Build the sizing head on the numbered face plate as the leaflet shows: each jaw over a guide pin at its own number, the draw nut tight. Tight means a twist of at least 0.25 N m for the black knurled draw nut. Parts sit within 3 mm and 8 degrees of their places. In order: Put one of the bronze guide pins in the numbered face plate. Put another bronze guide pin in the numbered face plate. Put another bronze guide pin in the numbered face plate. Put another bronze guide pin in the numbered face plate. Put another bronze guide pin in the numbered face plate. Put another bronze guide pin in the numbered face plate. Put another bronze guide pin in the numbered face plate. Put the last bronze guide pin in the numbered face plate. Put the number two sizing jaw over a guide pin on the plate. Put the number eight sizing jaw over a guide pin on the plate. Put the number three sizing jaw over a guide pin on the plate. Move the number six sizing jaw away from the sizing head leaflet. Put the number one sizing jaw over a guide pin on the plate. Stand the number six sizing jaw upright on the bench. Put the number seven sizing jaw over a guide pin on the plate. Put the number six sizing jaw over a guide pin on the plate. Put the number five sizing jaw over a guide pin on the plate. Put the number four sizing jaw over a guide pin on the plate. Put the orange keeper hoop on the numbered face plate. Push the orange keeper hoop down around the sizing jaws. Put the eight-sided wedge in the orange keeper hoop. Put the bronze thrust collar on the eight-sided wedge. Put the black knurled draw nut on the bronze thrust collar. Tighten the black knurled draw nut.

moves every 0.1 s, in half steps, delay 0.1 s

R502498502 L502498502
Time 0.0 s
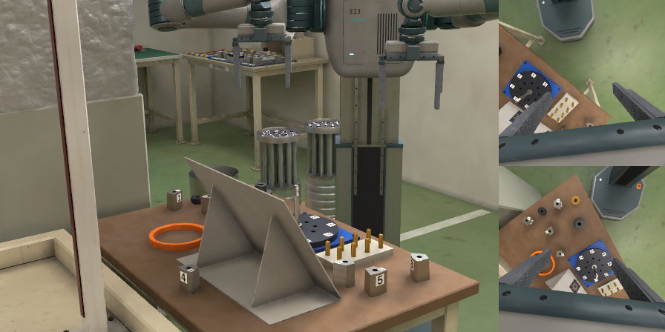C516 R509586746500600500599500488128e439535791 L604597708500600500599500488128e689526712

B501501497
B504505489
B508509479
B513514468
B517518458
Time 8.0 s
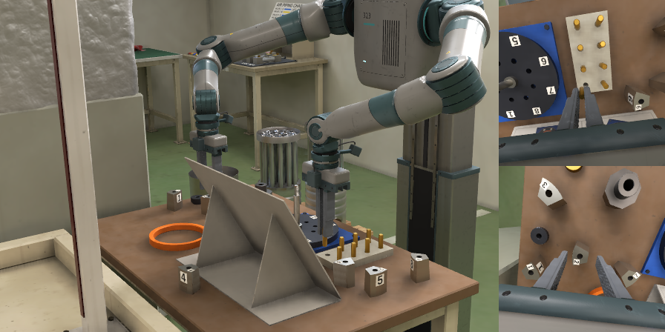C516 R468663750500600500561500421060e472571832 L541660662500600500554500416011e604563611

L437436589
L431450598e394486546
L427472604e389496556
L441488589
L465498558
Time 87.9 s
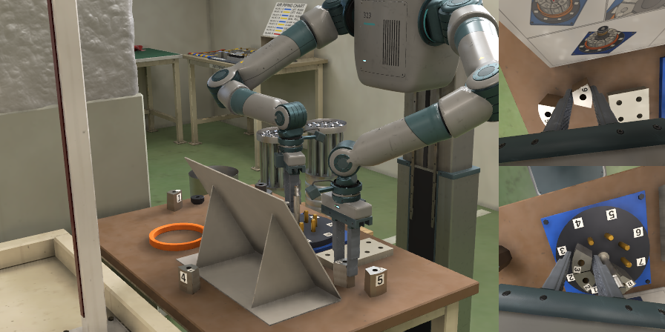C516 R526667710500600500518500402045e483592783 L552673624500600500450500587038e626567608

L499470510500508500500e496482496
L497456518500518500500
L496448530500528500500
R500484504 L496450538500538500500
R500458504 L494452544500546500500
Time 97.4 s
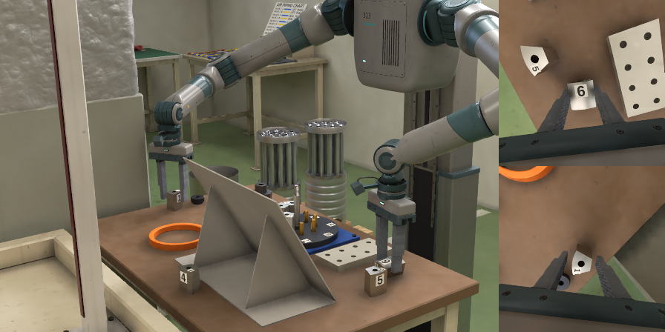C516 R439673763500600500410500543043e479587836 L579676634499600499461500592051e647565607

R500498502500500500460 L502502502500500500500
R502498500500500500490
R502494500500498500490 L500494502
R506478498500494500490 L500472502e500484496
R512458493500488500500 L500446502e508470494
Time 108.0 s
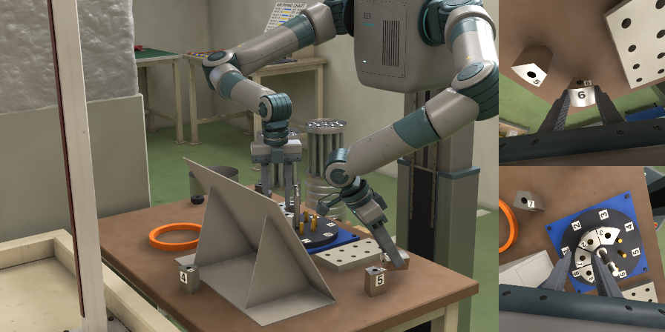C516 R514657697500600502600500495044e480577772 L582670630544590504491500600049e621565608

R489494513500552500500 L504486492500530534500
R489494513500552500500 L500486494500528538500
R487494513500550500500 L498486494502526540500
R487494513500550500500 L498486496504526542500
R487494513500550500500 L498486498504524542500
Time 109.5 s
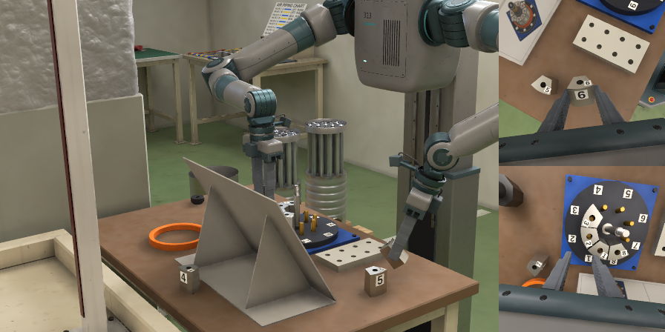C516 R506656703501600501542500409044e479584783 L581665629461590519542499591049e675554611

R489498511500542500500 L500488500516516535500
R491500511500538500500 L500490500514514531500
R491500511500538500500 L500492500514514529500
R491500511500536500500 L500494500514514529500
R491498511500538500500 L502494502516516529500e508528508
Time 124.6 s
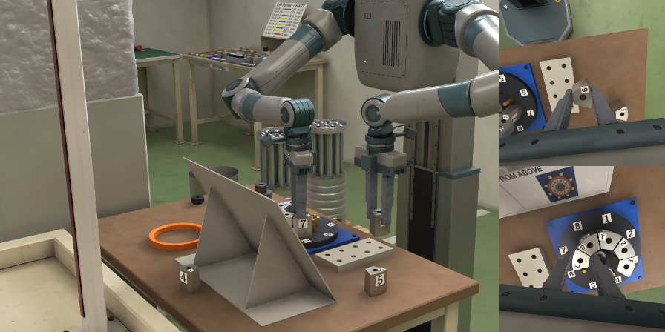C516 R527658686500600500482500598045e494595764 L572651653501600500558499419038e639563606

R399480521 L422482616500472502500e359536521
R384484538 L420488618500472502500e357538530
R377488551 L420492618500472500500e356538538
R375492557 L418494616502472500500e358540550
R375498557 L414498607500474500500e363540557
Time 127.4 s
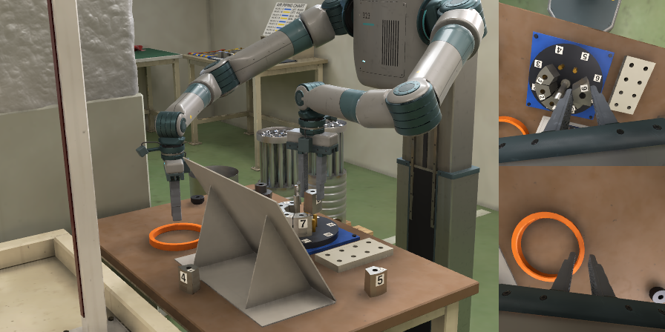C516 R445672719500600500482500598028e477586796 L539651691500600500582500443037e588578623

hold
L502498502502498498500
L502502500
L502506500
L504508500
L504506502
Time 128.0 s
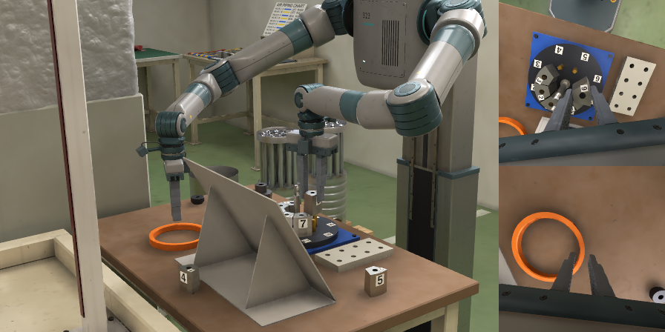C516 R445672718500600500482500598028e477586796 L539652691501600501582500443037e589578623

hold
L502498502
hold
hold
L502508502
L502518502
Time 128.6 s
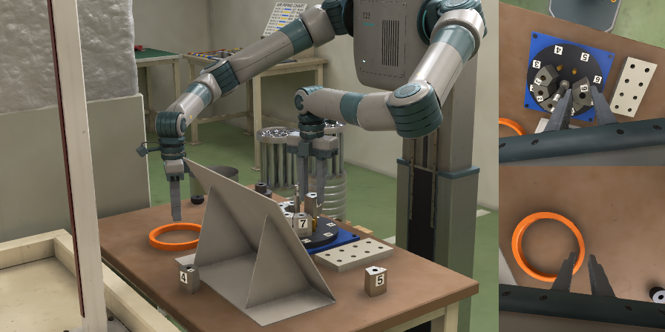C516 R445672718500600500482500598028e477586796 L539654691501600500583500443037e589579623

L502526502
L502522500
L502514500
hold
hold
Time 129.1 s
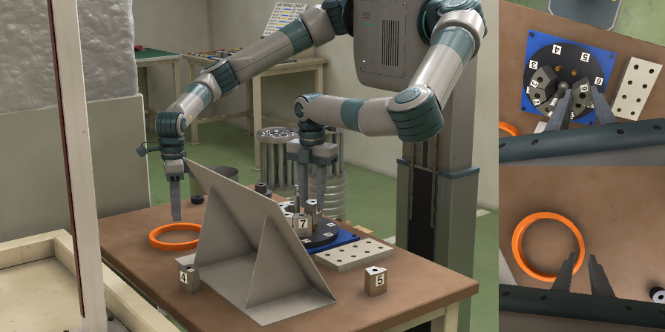C516 R445672718500600500482500598028e477586796 L539658691501600501582500443037e590582624

hold
hold
L502512502
L502528502
L502536502
L502532500
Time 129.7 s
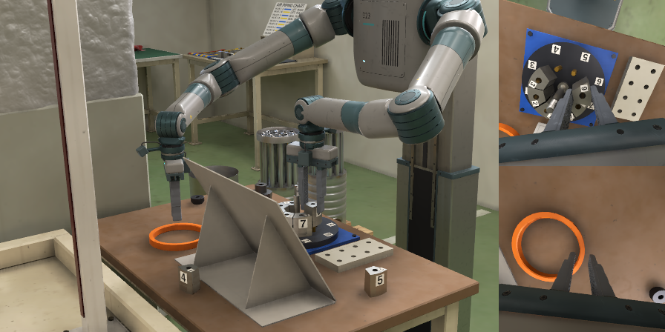C516 R445672719500600500482500598028e477586796 L539662691501600501582500443037e590584625

L502520500
L504512502500500500510
L504504502500500500508
hold
L502500500
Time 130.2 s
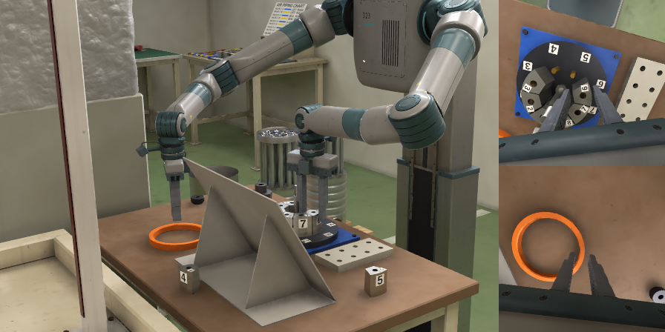C516 R445672719500600500482500598028e477586796 L539665691501600501582500443045e591586625

L502496500
L502474500
L502454500
L506448492500502500500
L509456478500504500500
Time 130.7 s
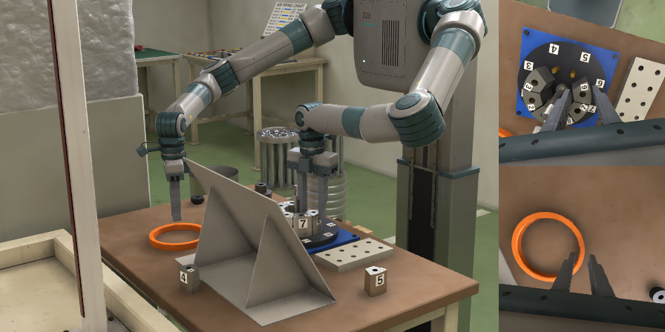C516 R445672719500600500482500598028e477586796 L539660691501600501582500443045e591583624

L519468449500508500500
L530478422500510500500
L539486396500514500500
L544490384500516500500
L545494375500518500500
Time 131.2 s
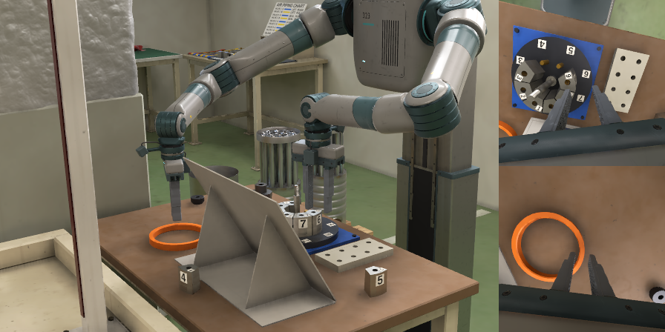C516 R445672719500600500482500598028e477586796 L543656678500600501578500438045e604576615

L545498371498518500515
L545500371498518500500
L547502371498518500500
L547504371498518500500e593460475
L547506371498518500500
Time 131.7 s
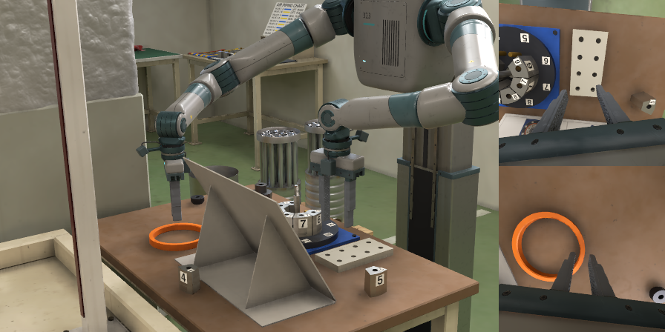C516 R445672718500600500482500598028e477586796 L553656651500600500570500428060e625568608

L545508371498518500500
L545512373500518500500
L543520376500518500500
L542526384500518500500
L537530400498514502500
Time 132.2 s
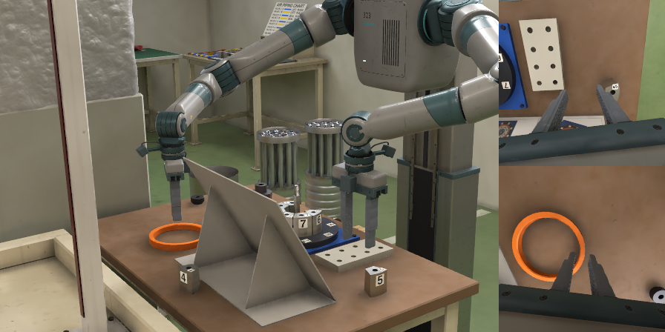C516 R445672718500600500482500598028e477586796 L562659625500600501560500420060e640563606

L530526422498512500500
L520518453
L509508478498504500500
hold
hold
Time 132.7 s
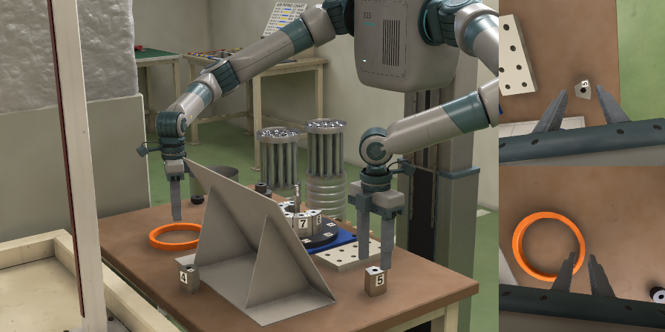C516 R445672718500600500482500598028e477586796 L566664612500600500554500416060e644563606

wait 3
L500496504
hold
hold
L500516504
L502536504
L502550504
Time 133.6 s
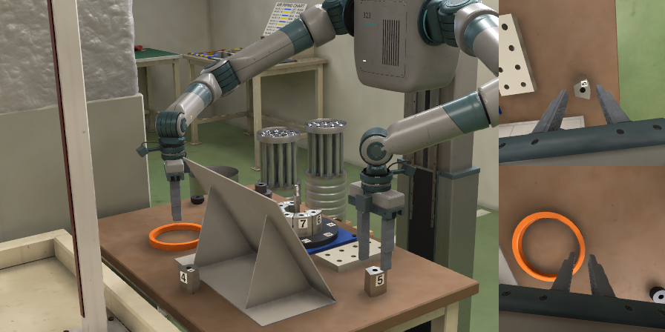C516 R445672718500600500482500598028e477586796 L566665612500600500554500416060e644564606

L502550504
L502536504
hold
hold
L500498502500500500460
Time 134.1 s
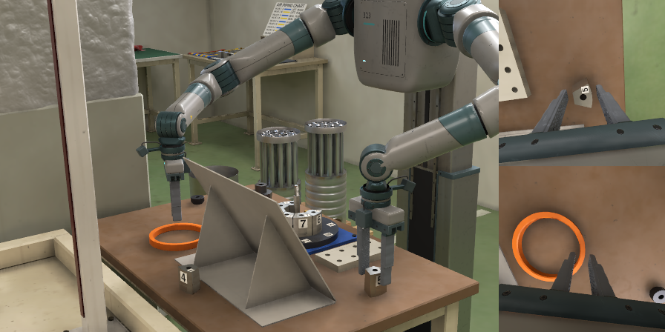C516 R445672718500600500482500598028e477586796 L566673612500600500554500416060e642567607

L500498502500500500460
L500498502500500500460
L500498502500500500490
L500494504498500500490
L499474510498498500490
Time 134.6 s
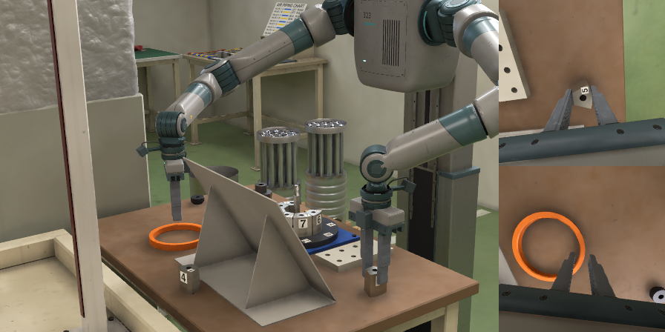C516 R445672718500600500482500598028e477586796 L566673612500600500554500416038e642567607

L495450520500494500500e498478494
L486426545500484502500
L480414573500474500500
L475406597500466500500
L470408610500460500500
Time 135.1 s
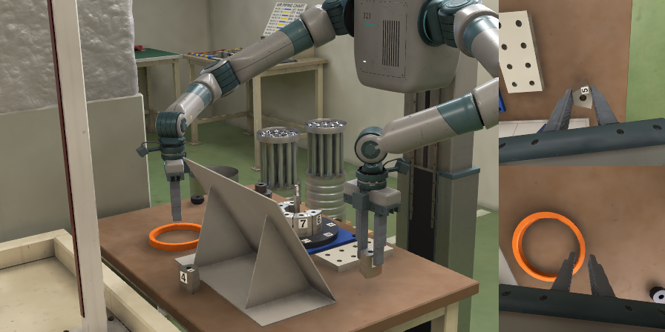C516 R445672718500600500482500598028e477586796 L563659624500600500566500425038e642563606

L468422618500456500500
L465438626500452500500
L465456630500452500500e418512506
L463468634502450500500
L463478636502450500500
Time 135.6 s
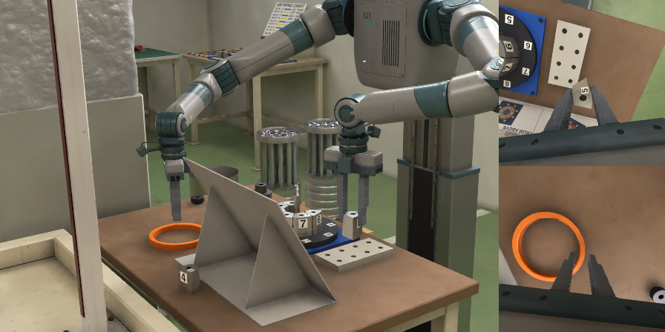C516 R445672718500600500482500598028e477586796 L556649649500600499588500452038e629564607

L463482636502450500500
L465486636500450500500
L465486634500450502500
L465486634500450502500
L465490634500450502500
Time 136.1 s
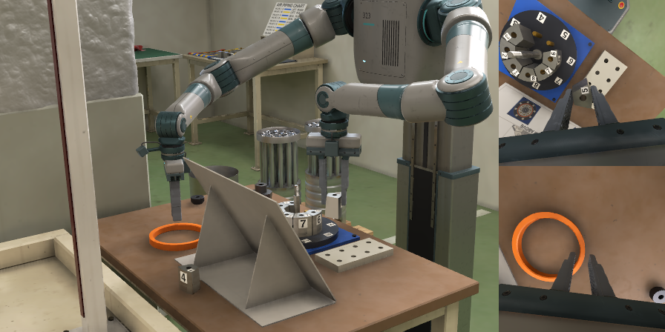C516 R445672718500600500482500598028e477586796 L549647674500600499598500482038e607573613

L465496632502450500500e385546564
L465504628502452500500e392548570
L470514610502458500500e412548569
L477522587500468502500e435544558
L485516553500480502500
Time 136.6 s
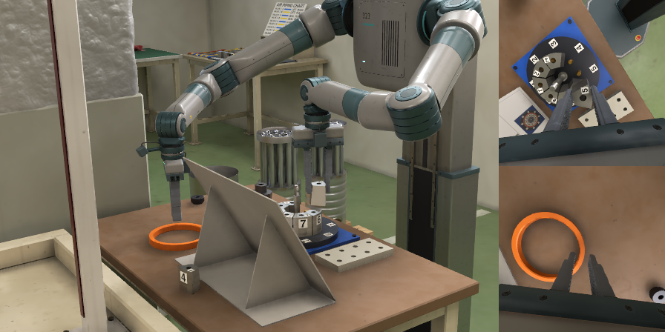C516 R445672719500600500482500598028e477586796 L541650699500600500599500515038e587583626

L495508526
hold
hold
hold
hold
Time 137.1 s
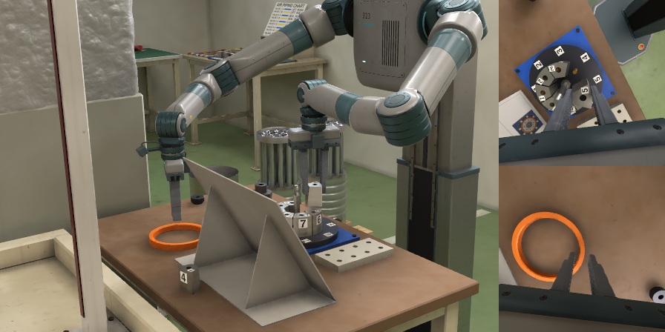C516 R445672719500600500482500598028e477586796 L541651701500600500598500517038e585585629

hold
hold
L502496498
hold
L502496498500498500500
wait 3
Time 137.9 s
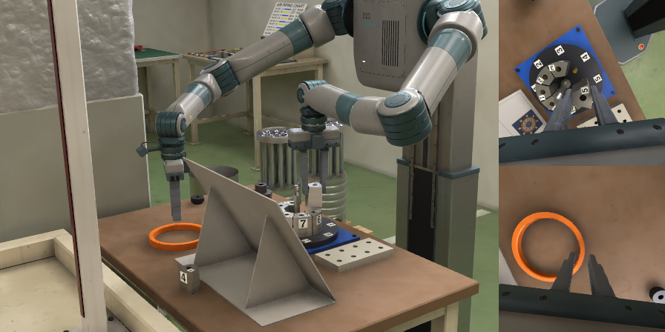C516 R445672719500600500482500598028e477586796 L541651701500600500598500518038e585585628

L502506504
L504516504
L504534504
L502546502
L502556502
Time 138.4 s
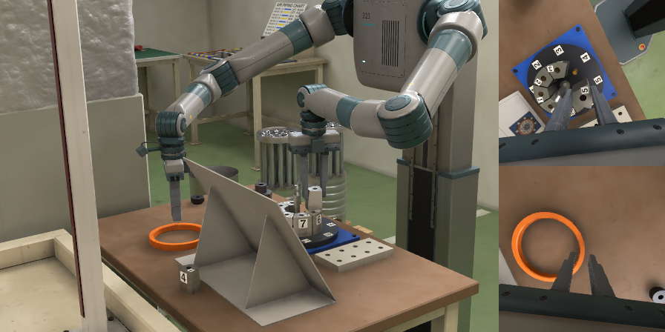C516 R445672719500600500482500598028e477586796 L541657701500600500598500518038e586587629

L502556502
L504550502
L502540502
L502524500
L502514500500500500510
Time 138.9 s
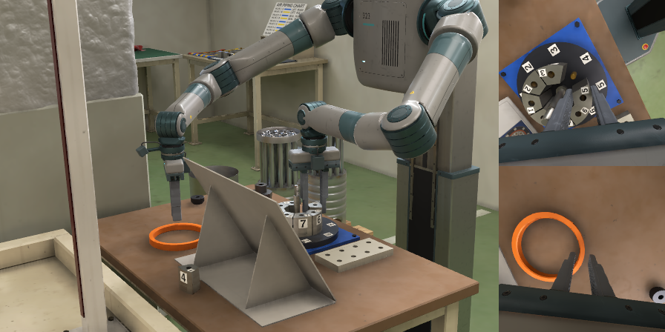C516 R445672719500600500482500598028e477586796 L541667701500600500598500518038e588593631

L502504502500500500507
L502496500
L502470502
L502440500
L502404500
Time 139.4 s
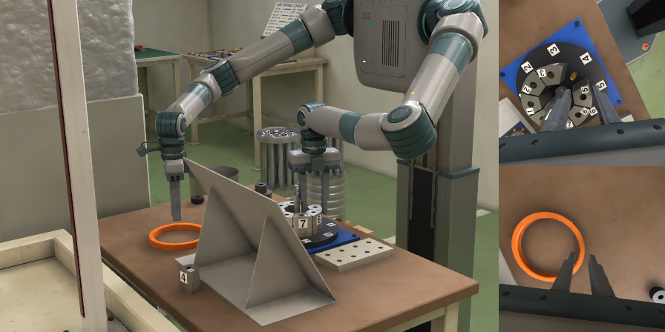C516 R445672719500600500482500598028e477586796 L541663701500600500598500518045e587591631

L504382500
L504364500500498500500
L504358498500496500500
L504354494498492500500
L505358490498490498500e469394480
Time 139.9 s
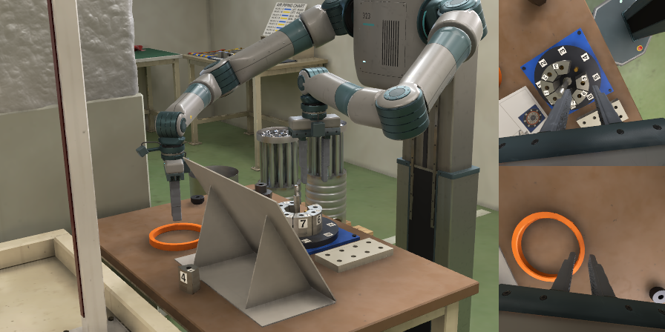C516 R445672719500600500482500598028e477586796 L541634700499600500598501521045e582578627

L505374484500484498500e479386477
L503398476500478498500e495400474
L496432466500468498500
L490460458500462500500
L475476449500456500500
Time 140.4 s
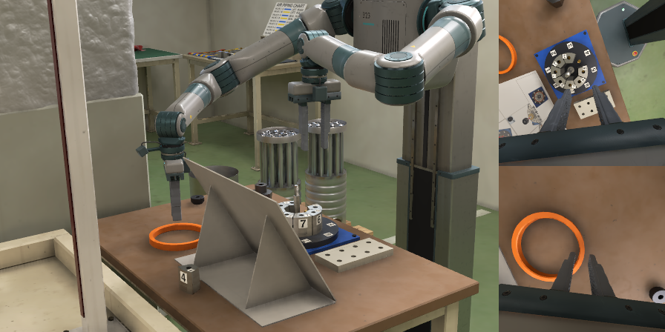C516 R445672719500600500482500598028e477586796 L540617694500600500592500539045e581561622

L461482442500452500500
L447478437500450500500
L438476435500450500500
L436478433500448500500
L438482435500448502500
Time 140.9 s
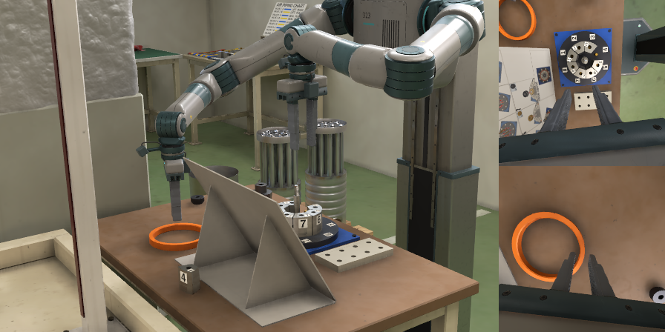C516 R445672718500600500482500598028e477586796 L529614682501600500575499566045e585558619

L444488435498448502500
L449492437498450502515
L449492437498450500500
L446492435498448500500
L444490435498448502500
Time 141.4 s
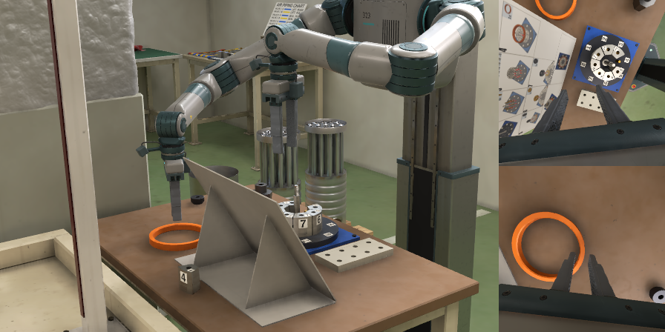C516 R445672718500600500482500598028e477586796 L518612669501600500546499589060e585556619

L442488435498448502500
L445488437500450502500
L445488437500450502500
L445490437498450502500
L445490437498448502500
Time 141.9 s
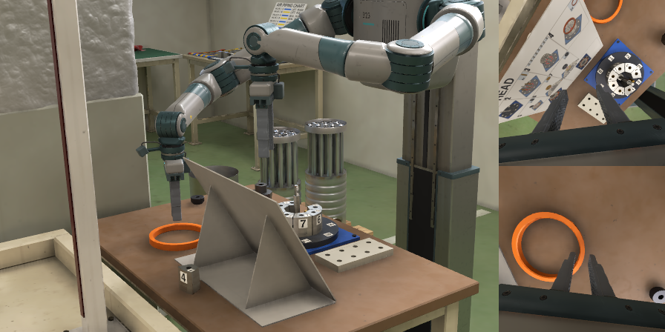C516 R445672718500600500482500598028e477586796 L505610654500600500508500600060e583554620

L447490437498448500500
L447490437498448502500
L447490437498448502500
L444490435498448502500
L444490435498450502500
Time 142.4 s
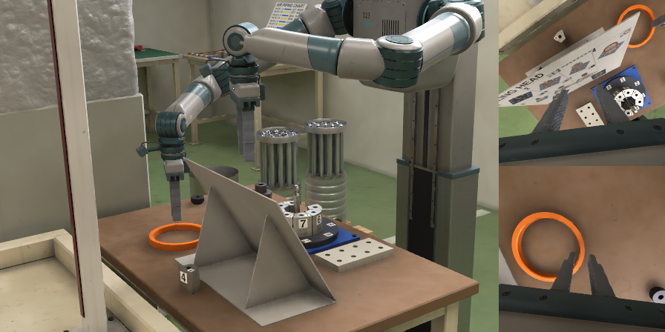C516 R445672718500600500482500598028e477586796 L494609642500600500474500597060e577552624

L445490437498450502500
L447490437498450502500
L449490439498450500500
L455492448498458500500
L466492458498466502500
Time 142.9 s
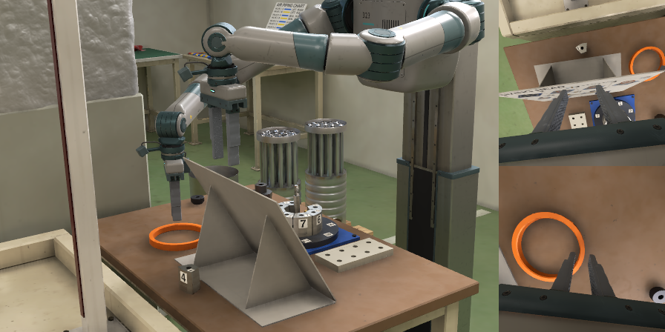C516 R445672718500600500482500598028e477586796 L482607628501600500441500580060e568549630

L479494475498478502500
L491496488
L500498496
hold
hold
hold
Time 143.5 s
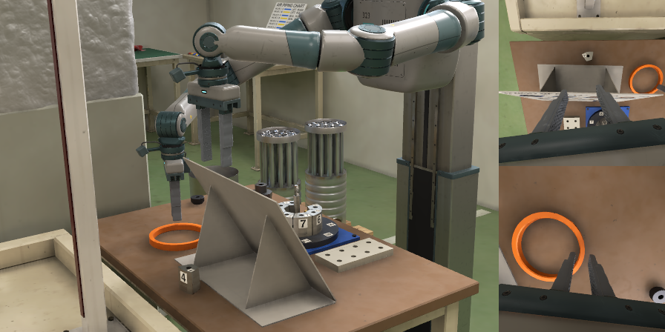C516 R445672719500600500482500598028e477586796 L480607626500600500435500576060e565548632

hold
L506498502 B501501499
R504498500500498500500 L508498502 B501503497
L510498501500498500500 B502504496
R506498498500496500500 L514498501 B503505495
R508496498 L518498503500496500500 B503506494
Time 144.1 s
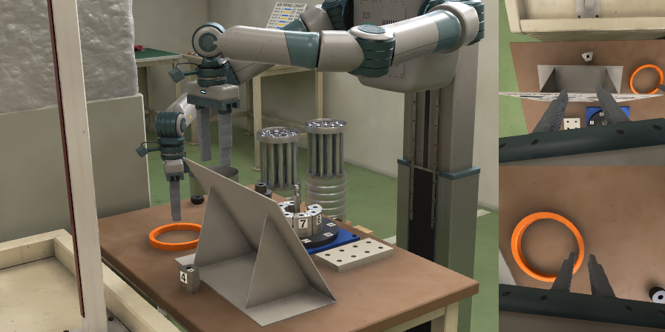C516 R445672719500600500482500598028e478586796 L480607626500600499435500576060e565548630

R508498498500496500500 L520498505 B504507493
R510496499500496500500 L524498505500496500500 B504508491
R508498500500496500500 L526498505500496500500 B505510490
R510498499500494500500 L528498505502494500500 B505511489
R510498497500494500500 L530498504502494500500 B506511489
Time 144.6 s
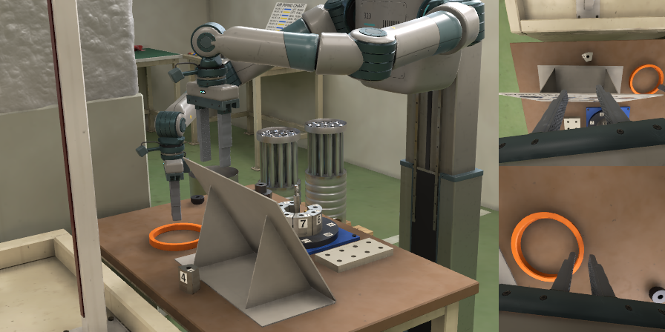C516 R445672719500600500483500598028e479586795 L479607626500600500436500577060e565549623

R512498495500494500500 L530498504502494500500 B507512488
R510498497500494500500 L532498506500494500500 B507513487
R512498497500492500500 L534498506500492500500 B507513486
R512498497500492500500 L538498506500492500500 B507514486
R514496497500492500500 L538496508500492500500 B508514485
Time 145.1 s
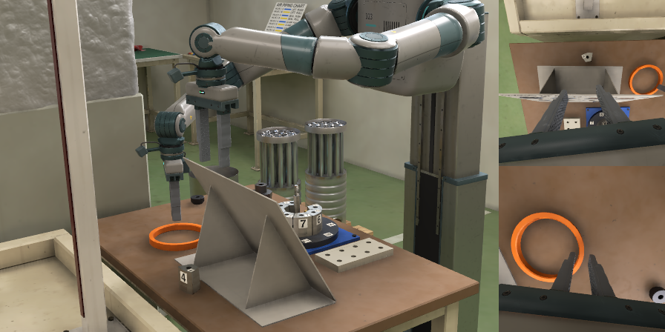C516 R445672719500600500483500598028e481586795 L479607626500600500436500577060e564550613

R514496495500492500500 L538498506500492500500 B508515485
R512498495500492500500 L538498506500492500500 B508515485
R512498495500492500500 L538498506500492500500 B508515485
R512498497500492500500 L540498506502492500500 B508514485
R514498497500492500500 L538498508502492500500 B508514485
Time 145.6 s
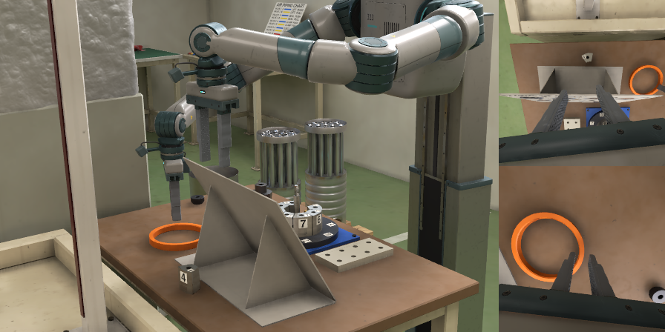C516 R445672719500600500483500598028e483587793 L479607626499600499436500577060e561552603

R514498499500492500500 L538498508500492498500 B508515485
R514498497500492500500 L536498508500492498500 B507514485
R512498497500494500500 L536498506 B507514486
R512498497500494500500 L536498506500494500500 B507513487
R510498497500494500500 L534498508500494500500 B507512487
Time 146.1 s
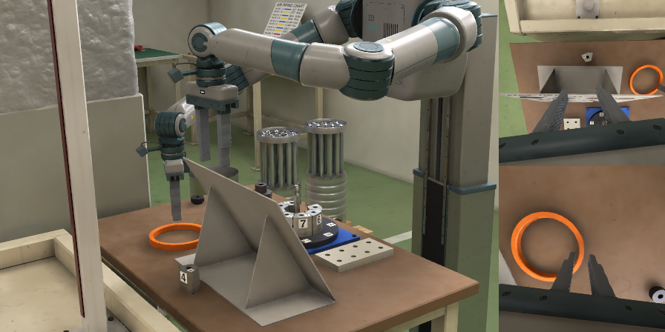C516 R445672719500600500483500599028e485587792 L479607626500600500436500577060e557553594

R510498497500494500500 L532500506500492500500 B506511488
R510498499500494500500 L528498507 B506511489
R510498499500494500500 L526496507500494500500 B505510490
R510498499500494500500 L524496505 B505509491
R508498500 L522498505500496500500 B504508492
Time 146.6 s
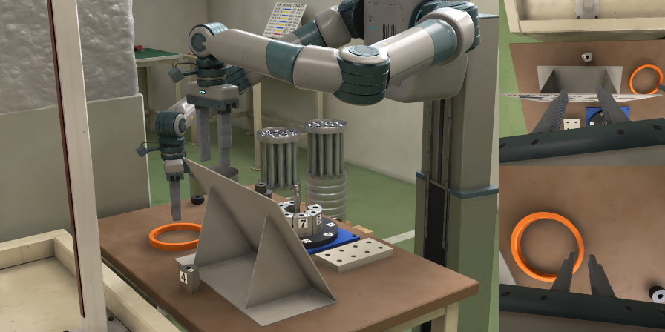C516 R445672719500600500483500599028e487587792 L479607626500600499436500577060e554554587

R506498500500496500500 L520498505500496500500 B503507493
R506498500 L516498503 B503505494
L514496503 B502504495
L510498503500498500500 B501503497
L508498504 B501502499
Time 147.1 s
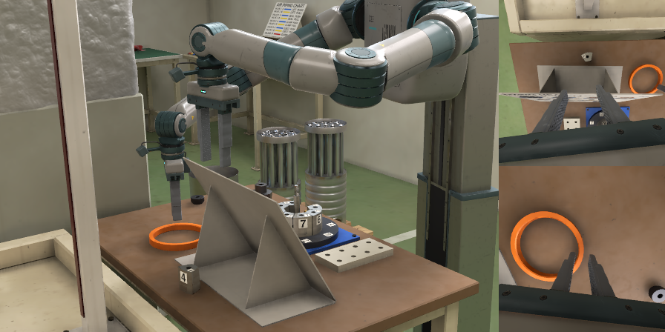C516 R445672719500600500483500599028e488587791 L480607626500600499436500577060e553554584

hold
hold
R502498502500498500500
hold
hold
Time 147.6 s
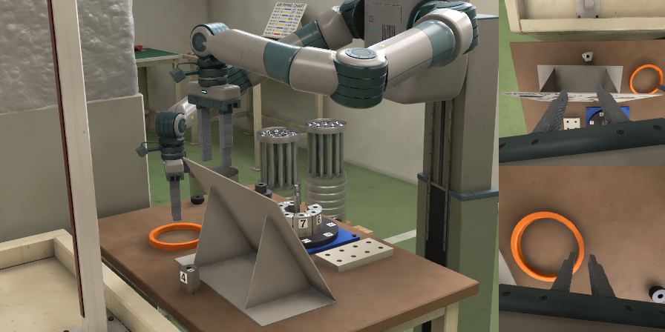C516 R445672719501600500482500598028e488587791 L480607626500600499435500576060e553554584

hold
R502498500 L490508497500510500500
R500498498 L478518491500522500500
L465532486500536500500
L459542482500544500500
L459550484500550500500
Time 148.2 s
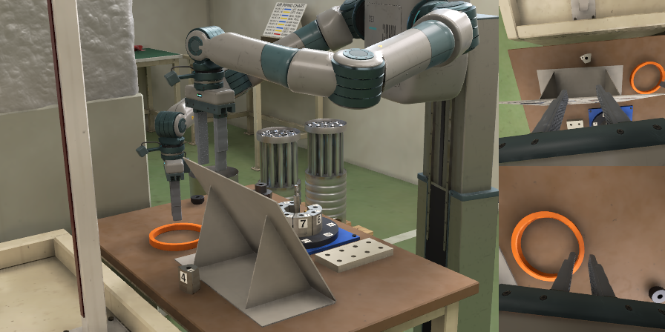C516 R445672719501600500482500598028e487587791 L475611624500600500449500586060e551555586

L463556486500550502500
L467558488500552502500
L472560491500552502500
L474564493500552502500
L476566493498552502500
